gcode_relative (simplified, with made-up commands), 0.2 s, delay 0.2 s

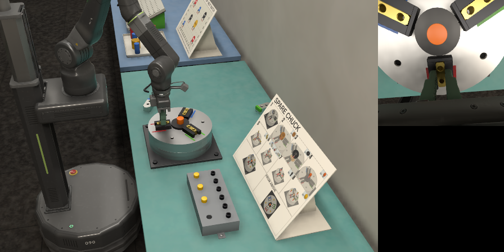R 379 -341 121, 0 -1 -100, 0 -100 1, 14. Base. Camera 221 -1663 1051, 16 80 -59, 98 -20 0

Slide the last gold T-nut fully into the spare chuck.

G91 G1 X0.0 Y0.0 Z0.0 A0.0 B0.0 C0.0 S28.7
